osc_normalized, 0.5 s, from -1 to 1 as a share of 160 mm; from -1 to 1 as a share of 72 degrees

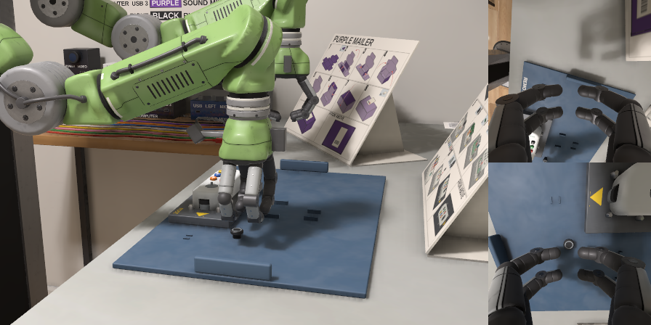R 477 -127 39, 1 0 -100, -1 100 0, 22, tips 19 -19 131, 18 19 130, -18 19 130, -18 -19 130. L 447 257 111, 0 -1 -100, 96 28 0, 20, tips 18 18 131, 18 -18 130, -18 -17 130, -18 17 130. Base. Camera 692 -898 331, -27 93 -25, 96 28 -1

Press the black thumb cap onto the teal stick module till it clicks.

[0.001, 0.002, 0.000, 0.000, 0.000, 0.000, 0.64, 0.000, 0.000, 0.000, 0.000, 0.000, 0.000, 0.000, 0.000, 0.000, 0.000, 0.000, 0.000, 0.051, 0.311, -0.020, 0.000, 0.000, 0.000, 0.69, 0.000, 0.000, 0.000, 0.000, 0.000, 0.000, 0.000, 0.000, 0.000, 0.000, 0.000, 0.000, 0.000, 0.000, 0.000]
